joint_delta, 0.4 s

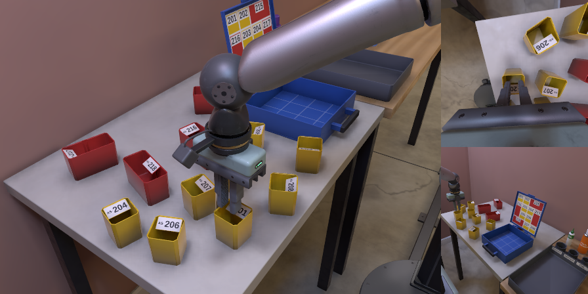R joints 14 47 -41 84 34 61 120, 499 -381 88, 1 -1 -100, -5 -100 1, 17. Torso joints 468. Camera 891 -95 540, -65 -50 -57, -59 81 -3

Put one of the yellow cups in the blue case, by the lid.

R497509497490502509527500
